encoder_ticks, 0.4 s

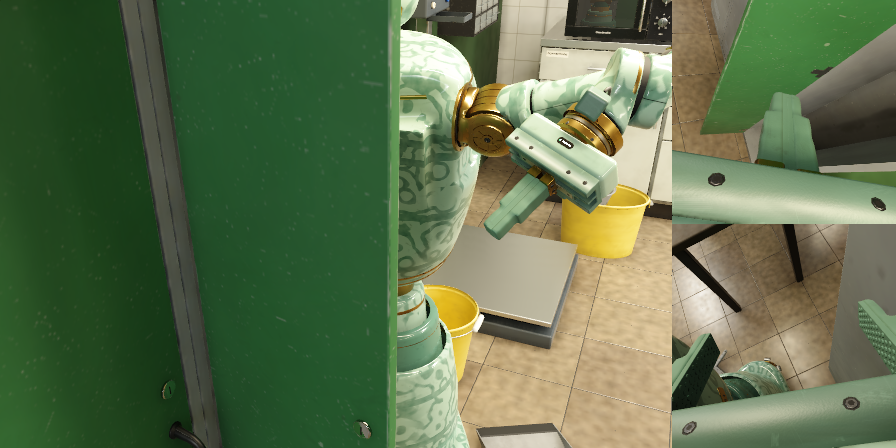R joints 71 12 -23 141 -152 141 -28, 343 -23 1113, 18 73 -66, 97 -25 -2, 110. L joints -10 113 33 94 -59 57 -26, 576 362 1172, 63 -50 -59, -44 -86 27, 0. Torso joints 252. Camera 1212 492 1493, -80 -41 -45, -44 90 -3
2853,2183,1788,3655,323,3657,1729,110,1933,3336,2424,3122,1377,2692,1757,0,252

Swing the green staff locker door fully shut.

2853,2182,1789,3655,324,3657,1728,110,1614,3434,2603,2842,1606,2640,1417,0,252
